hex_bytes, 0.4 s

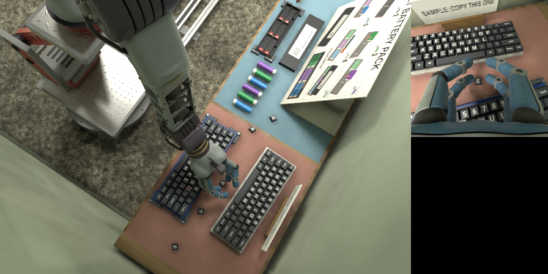R 72 877 95, 49 71 -51, -71 -1 -70, 22, tips 18 -19 147, 18 19 147, -18 19 147, -18 -19 147. Camera 926, 2 97 26, 100 -2 0

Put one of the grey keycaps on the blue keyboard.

7CB7F182F800800800D36800800800800800800800800800800800800
